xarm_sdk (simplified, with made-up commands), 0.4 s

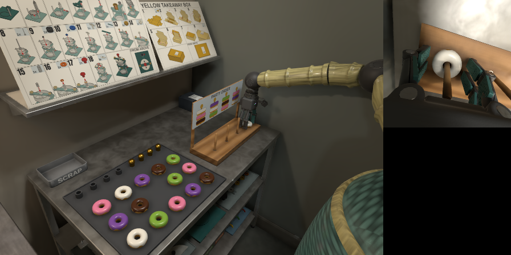R 868 -403 49, 0 0 -100, -38 93 0, 74. Base. Camera 30 417 647, 75 -44 -49, -48 -87 4
arm.set_servo_cartesian([867.6, -403.3, 48.6, -180.0, -0.1, -157.8])
arm.set_gripper_position(564)
base.move(0.0, 0.0, 0.0)

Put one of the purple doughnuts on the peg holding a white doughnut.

arm.set_servo_cartesian([867.9, -403.8, 66.2, -179.9, 0.0, -157.8])
